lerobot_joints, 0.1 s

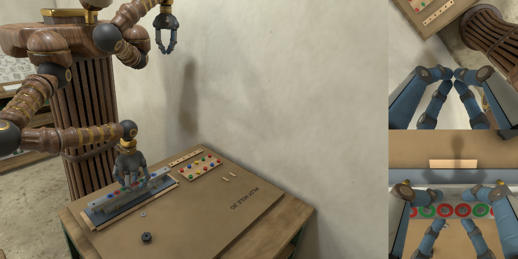R joints 54 85 -114 134 69 -77 50, 458 -187 106, 0 0 -100, 83 55 1, 54, tips 0 -37 178, 36 -1 178, -2 37 178, -37 2 178. L joints -61 107 31 135 -148 -112 -6, 289 252 622, 0 0 -100, 0 -100 0, 10, tips 0 14 179, 14 0 178, 0 -15 179, -14 0 178. Torso joints 416. Base. Camera 1169 -782 867, -49 74 -46, 82 57 4
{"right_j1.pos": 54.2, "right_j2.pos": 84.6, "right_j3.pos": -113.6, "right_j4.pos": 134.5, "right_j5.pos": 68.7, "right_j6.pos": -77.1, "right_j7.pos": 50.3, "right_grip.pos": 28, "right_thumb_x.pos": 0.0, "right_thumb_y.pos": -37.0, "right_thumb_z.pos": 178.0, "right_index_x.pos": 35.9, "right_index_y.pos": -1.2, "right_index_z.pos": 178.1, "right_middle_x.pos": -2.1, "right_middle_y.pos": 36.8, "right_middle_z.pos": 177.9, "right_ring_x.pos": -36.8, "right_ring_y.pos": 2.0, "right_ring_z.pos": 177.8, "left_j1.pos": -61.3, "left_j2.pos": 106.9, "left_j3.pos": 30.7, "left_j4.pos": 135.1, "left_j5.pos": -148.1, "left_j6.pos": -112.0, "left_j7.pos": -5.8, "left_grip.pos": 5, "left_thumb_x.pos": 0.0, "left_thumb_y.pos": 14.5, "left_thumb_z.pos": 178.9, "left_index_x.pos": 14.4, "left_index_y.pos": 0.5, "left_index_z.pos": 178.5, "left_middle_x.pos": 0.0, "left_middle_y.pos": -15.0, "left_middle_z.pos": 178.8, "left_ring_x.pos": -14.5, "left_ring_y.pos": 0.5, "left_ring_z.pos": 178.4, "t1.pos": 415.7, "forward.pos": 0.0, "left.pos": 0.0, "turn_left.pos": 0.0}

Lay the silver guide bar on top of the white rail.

{"right_j1.pos": 54.1, "right_j2.pos": 84.9, "right_j3.pos": -114.3, "right_j4.pos": 134.3, "right_j5.pos": 68.4, "right_j6.pos": -76.5, "right_j7.pos": 50.1, "right_grip.pos": 20, "right_thumb_x.pos": 0.0, "right_thumb_y.pos": -26.3, "right_thumb_z.pos": 173.9, "right_index_x.pos": 21.5, "right_index_y.pos": 9.4, "right_index_z.pos": 171.7, "right_middle_x.pos": 9.6, "right_middle_y.pos": 21.9, "right_middle_z.pos": 171.0, "right_ring_x.pos": -23.0, "right_ring_y.pos": -9.0, "right_ring_z.pos": 171.9, "left_j1.pos": -61.3, "left_j2.pos": 106.9, "left_j3.pos": 30.8, "left_j4.pos": 135.2, "left_j5.pos": -148.1, "left_j6.pos": -111.9, "left_j7.pos": -5.8, "left_grip.pos": 5, "left_thumb_x.pos": 0.0, "left_thumb_y.pos": 14.5, "left_thumb_z.pos": 178.9, "left_index_x.pos": 14.7, "left_index_y.pos": 0.4, "left_index_z.pos": 178.6, "left_middle_x.pos": 0.0, "left_middle_y.pos": -15.1, "left_middle_z.pos": 178.8, "left_ring_x.pos": -14.8, "left_ring_y.pos": 0.4, "left_ring_z.pos": 178.6, "t1.pos": 416.3, "forward.pos": 0.0, "left.pos": -0.1, "turn_left.pos": 0.0}
